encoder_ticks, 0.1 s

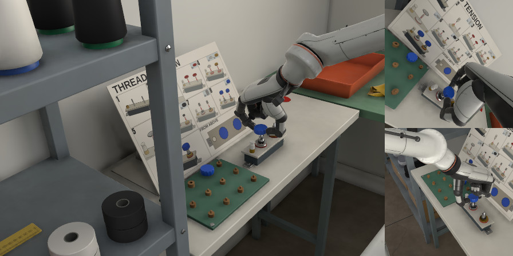R joints -1 -13 130 -28 30 2, 539 -20 75, 1 -21 -98, 100 4 0, 17, tips 24 40 154, 24 94 156, 9 63 89, -14 60 80, -31 59 72. Torso joints 304. Base. Camera -41 831 656, 62 -62 -48, -72 -69 -5
2035,1905,3525,1729,2394,2076,17,24,40,154,24,94,156,9,63,89,-14,60,80,-31,59,72,304,0,0,2048

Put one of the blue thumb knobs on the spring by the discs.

2035,1905,3526,1729,2393,2077,19,24,38,154,24,95,156,9,63,90,-14,60,80,-31,59,72,304,0,0,2048
